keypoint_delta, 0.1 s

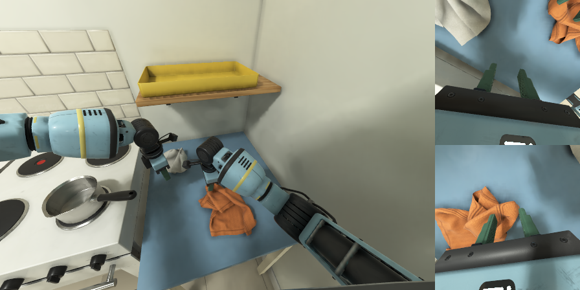R -37 528 373, -6 99 9, -29 -10 95, 45. L -211 460 373, 5 100 8, 58 4 -82, 43. Base. Head -3 40. Camera 1401, 0 64 76, 100 0 0

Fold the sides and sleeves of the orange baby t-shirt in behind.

R499500498492499498512500503 L500500500 B500500500
